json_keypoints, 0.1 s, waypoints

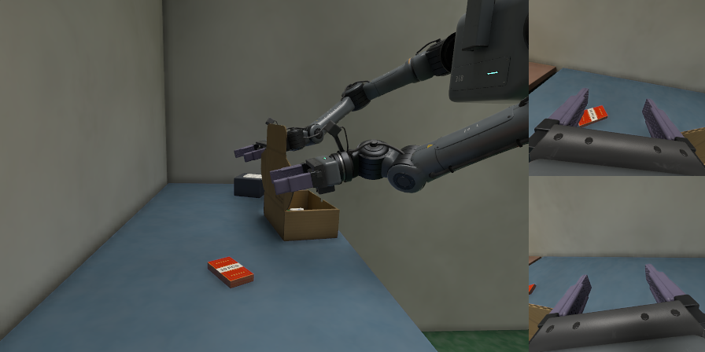R 724 -236 182, 92 31 -25, 32 -95 0, 94. L 648 217 184, 97 -1 -24, -1 -100 0, 94. Base. Camera 723 914 325, -6 -98 -18, -100 6 3
{"right": {"points": [614.0, -273.3, 211.7, 705.6, -181.8, 181.9, 742.5, -289.6, 182.4]}, "left": {"points": [531.3, 217.9, 213.1, 647.3, 159.9, 184.4, 648.1, 273.9, 184.1]}, "base": [0.0, 0.0, 0.000]}

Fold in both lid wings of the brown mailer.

{"right": {"points": [594.2, -272.3, 212.1, 685.5, -180.6, 182.1, 722.6, -288.4, 182.2]}, "left": {"points": [515.7, 208.8, 213.2, 631.7, 150.9, 184.3, 632.5, 264.9, 184.1]}, "base": [-0.1, 0.5, 0.000]}
